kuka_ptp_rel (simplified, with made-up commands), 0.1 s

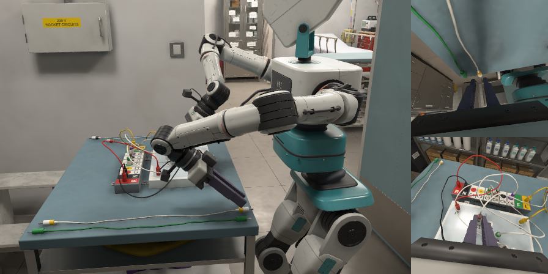R joints 114 12 -114 111 -116 70 -75, 515 -4 75, 64 4 -77, 5 -100 -1, 13. L joints 102 40 -120 82 -52 111 -148, 338 289 43, -74 8 -66, -11 -99 0, 23. Torso joints 333. Base. Camera 530 1158 523, -11 -94 -32, -99 12 -2

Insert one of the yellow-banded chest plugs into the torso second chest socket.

R: GRIP(0.0)
